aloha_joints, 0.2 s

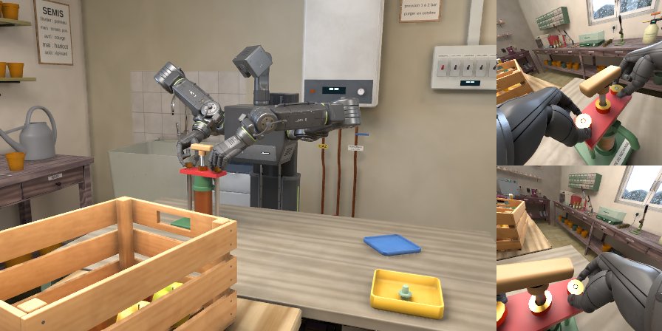R joints 130 14 -124 107 74 -69 152, 560 -22 1040, 38 33 -86, 67 -74 2, 11, tips 12 23 104, 13 55 105, 6 38 53, -8 34 48, -18 34 44. L joints 110 44 -107 91 120 -43 20, 572 89 1039, -21 -44 -87, -89 45 -1, 11, tips 14 -23 104, 13 -55 105, 5 -37 53, -8 -34 48, -18 -34 43. Torso joints 660. Base. Camera 1689 731 1302, -88 -43 -20, -44 90 1
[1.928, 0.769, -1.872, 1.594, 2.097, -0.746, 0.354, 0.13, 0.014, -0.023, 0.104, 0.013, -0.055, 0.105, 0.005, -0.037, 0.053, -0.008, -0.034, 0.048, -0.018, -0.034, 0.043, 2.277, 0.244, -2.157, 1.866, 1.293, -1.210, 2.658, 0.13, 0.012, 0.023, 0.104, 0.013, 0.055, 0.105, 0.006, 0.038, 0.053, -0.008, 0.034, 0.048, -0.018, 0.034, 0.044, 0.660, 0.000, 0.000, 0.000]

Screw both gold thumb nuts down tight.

[1.759, 0.652, -1.670, 1.277, 2.358, -1.098, -0.231, 0.00, 0.013, -0.035, 0.100, 0.015, -0.043, 0.101, 0.005, -0.038, 0.053, -0.009, -0.035, 0.047, -0.018, -0.035, 0.042, 2.295, 0.022, -2.199, 1.665, 1.566, -1.416, 2.877, 0.00, 0.015, 0.035, 0.101, 0.015, 0.042, 0.101, 0.006, 0.038, 0.053, -0.008, 0.034, 0.048, -0.018, 0.034, 0.044, 0.660, 0.000, 0.000, 0.000]
